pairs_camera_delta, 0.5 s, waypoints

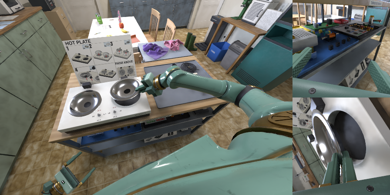R -42 -39 527, -75 20 63, 59 62 51, 7. L -335 356 545, 59 -55 59, 78 58 -24, 110. Base. Head -24 53. Camera 1335, 0 -60 -80

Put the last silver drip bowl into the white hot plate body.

R: position x=-3 y=+16 z=+21 rotation rx=+0.5 ry=-0.4 rz=+0.3 grip=-7 | L: position x=+0 y=+0 z=+0 | base forward=+0 left=+0 turn_left=+0.0
